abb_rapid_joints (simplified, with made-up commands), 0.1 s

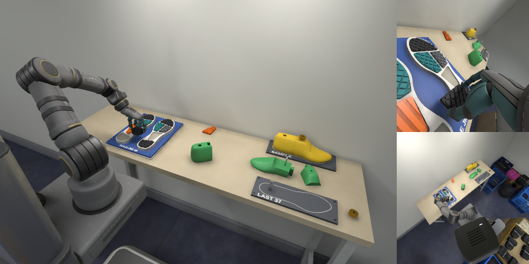R joints -78 42 -56 105 0 64 111, 419 115 73, 0 0 -100, 7 -100 0, 35, tips 13 6 104, 13 71 105, 6 38 52. Torso joints 508. Base. Camera -259 -496 662, 75 34 -57, 42 -91 1
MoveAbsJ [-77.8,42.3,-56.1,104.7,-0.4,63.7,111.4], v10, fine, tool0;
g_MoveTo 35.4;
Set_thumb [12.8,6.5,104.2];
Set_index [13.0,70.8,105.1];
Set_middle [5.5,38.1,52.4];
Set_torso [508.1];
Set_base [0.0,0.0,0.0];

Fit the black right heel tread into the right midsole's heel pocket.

MoveAbsJ [-80.9,45.8,-52.5,98.9,4.3,71.0,118.8], v300, fine, tool0;
g_MoveTo 19.8;
Set_thumb [13.4,18.0,103.4];
Set_index [13.7,59.8,104.2];
Set_middle [5.5,37.6,53.1];
Set_base [0.0,0.1,0.0];
